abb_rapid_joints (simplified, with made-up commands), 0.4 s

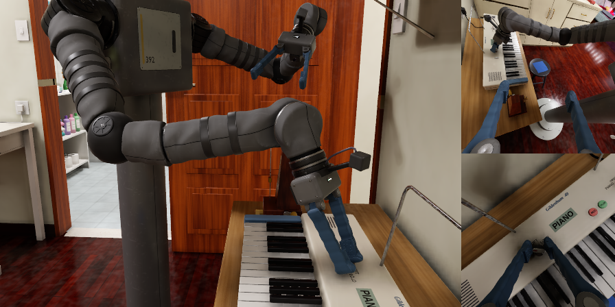R joints 42 23 -35 73 54 -92 -125, 713 -262 90, 44 -3 -90, -7 -100 0, 26. L joints 54 50 -40 120 -100 92 -49, 425 87 378, -7 -76 -65, -99 -5 16, 124. Camera 840 -876 418, -49 84 -23, 86 50 0
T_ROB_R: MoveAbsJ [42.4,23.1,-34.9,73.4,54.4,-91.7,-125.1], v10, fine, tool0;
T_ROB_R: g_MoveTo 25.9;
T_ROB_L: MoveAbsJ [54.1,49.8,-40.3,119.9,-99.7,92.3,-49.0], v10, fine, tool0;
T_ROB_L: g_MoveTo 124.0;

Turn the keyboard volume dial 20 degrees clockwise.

T_ROB_R: MoveAbsJ [42.5,21.6,-34.8,73.0,51.8,-94.1,-117.9], v20, fine, tool0;
T_ROB_R: g_MoveTo 0.3;
